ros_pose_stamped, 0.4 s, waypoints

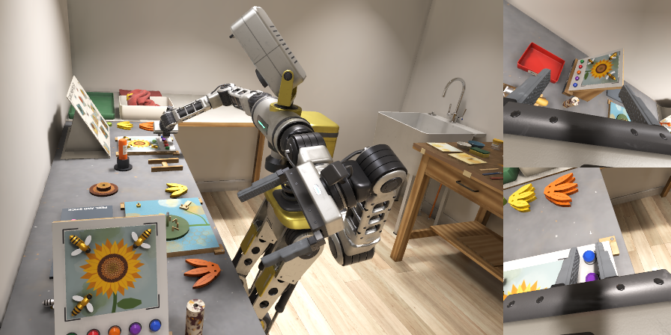R 388 -697 43, 8 -81 -59, -100 -9 0, 26. L 300 618 351, 85 -10 -51, 14 -90 41, 110. Base. Camera 467 1085 660, -27 -88 -39, -96 25 12
right_pose: {position: {x: 0.3884, y: -0.6971, z: 0.0428}, orientation: {x: 0.659, y: -0.600, z: 0.337, w: 0.305}}
right_gripper: {position: 0.0264}
left_pose: {position: {x: 0.3002, y: 0.6181, z: 0.3514}, orientation: {x: 0.853, y: 0.166, z: 0.472, w: 0.149}}
left_gripper: {position: 0.1100}
base: {forward: 0.0000, left: 0.0000, turn_left: 0.000}

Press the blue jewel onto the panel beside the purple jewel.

right_pose: {position: {x: 0.3886, y: -0.6963, z: 0.0514}, orientation: {x: 0.659, y: -0.600, z: 0.336, w: 0.304}}
left_pose: {position: {x: 0.3001, y: 0.6181, z: 0.3515}, orientation: {x: 0.853, y: 0.166, z: 0.472, w: 0.149}}
base: {forward: 0.0001, left: 0.0000, turn_left: 0.000}
